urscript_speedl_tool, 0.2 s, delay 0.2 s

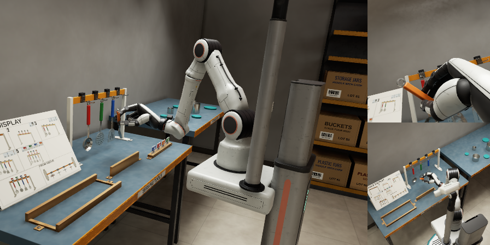R -272 363 1470, -88 29 -37, -47 -63 62, 11, tips 21 49 176, 34 81 178, 9 82 178, -14 60 80, -31 59 72. Base. Camera 595, 2 23 97, 100 -10 0

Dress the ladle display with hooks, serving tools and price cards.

speedl(in_tool([-0.098, 0.123, -0.071, -0.48, -0.03, 0.50]), a=5)
rq_move(255)
set_thumb([0.000, 0.000, 0.000])
set_index([0.000, 0.000, 0.000])
set_middle([0.000, 0.000, 0.000])
set_ring([0.000, 0.000, 0.000])
set_little([0.000, 0.000, 0.000])
set_base([0.000, 0.000, 0.00])
